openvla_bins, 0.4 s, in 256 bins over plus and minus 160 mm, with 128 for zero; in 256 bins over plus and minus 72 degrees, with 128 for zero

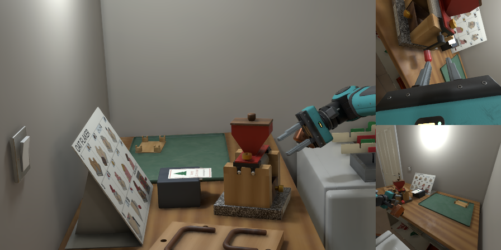R 273 55 1735, -84 52 -17, -52 -85 -5, 37. Base. Camera 616, -5 -97 -25

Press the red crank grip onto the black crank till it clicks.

127 94 120 128 128 128 85 128 128 128
